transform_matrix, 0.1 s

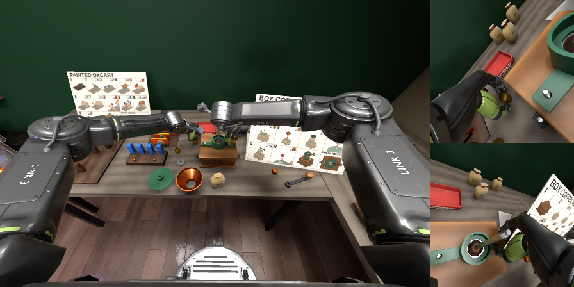R 545 -71 114, 0 0 -100, 78 -62 0, 23, tips 15 27 124, 23 65 125, 6 65 125, -10 40 65, -21 39 59. L 626 110 24, 0 0 -100, -94 34 0, 29, tips 15 -25 124, 24 -69 125, 7 -69 125, -10 -40 66, -21 -39 60. Base. Head 0 47. Camera 104 1 557, 69 0 -73, 0 -100 0
right matrix: 0.620 0.785 0.001 0.545 0.785 -0.620 0.005 -0.071 0.005 -0.002 -1.000 0.114; gripper: 0.023; thumb: 0.015 0.027 0.124; index: 0.023 0.065 0.125; middle: 0.006 0.065 0.125; ring: -0.010 0.040 0.065; little: -0.021 0.039 0.059
left matrix: -0.337 -0.942 0.000 0.626 -0.942 0.337 0.004 0.110 -0.004 0.001 -1.000 0.024; gripper: 0.029; thumb: 0.015 -0.025 0.124; index: 0.024 -0.069 0.125; middle: 0.007 -0.069 0.125; ring: -0.010 -0.040 0.066; little: -0.021 -0.039 0.060
base: 0.000 0.000 0.000
head: 0.004 0.813

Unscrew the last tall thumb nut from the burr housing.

right matrix: 0.794 0.608 0.001 0.544 0.608 -0.794 -0.005 -0.071 -0.002 0.005 -1.000 0.114; gripper: 0.021; thumb: 0.015 0.028 0.124; index: 0.023 0.063 0.125; middle: 0.006 0.063 0.125; ring: -0.010 0.040 0.066; little: -0.021 0.040 0.059
left matrix: -0.337 -0.942 0.001 0.626 -0.942 0.337 0.004 0.110 -0.004 0.001 -1.000 0.023; thumb: 0.016 -0.025 0.124; ring: -0.010 -0.041 0.065
